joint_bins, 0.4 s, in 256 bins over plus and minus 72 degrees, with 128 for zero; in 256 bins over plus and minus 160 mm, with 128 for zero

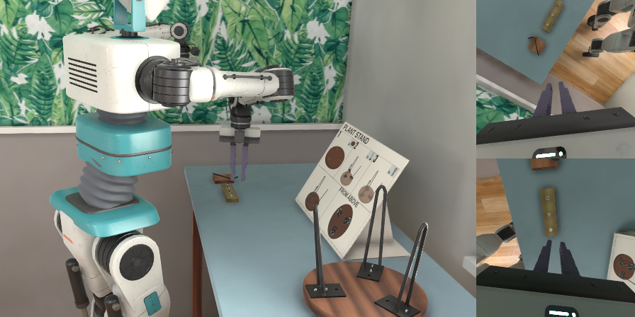R joints 87 8 -107 81 -88 76 25, 446 -10 91, -6 -4 -100, 74 -68 -1, 22. L joints 100 62 -88 104 97 -99 145, 440 319 281, 0 0 -100, -98 -20 0, 18. Torso joints 396. Base. Camera -637 -1308 666, 61 74 -29, 77 -63 3

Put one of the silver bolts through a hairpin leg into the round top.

121 117 126 114 125 125 139 43 128 128 128 128 128 128 128 36 128 128 128 128
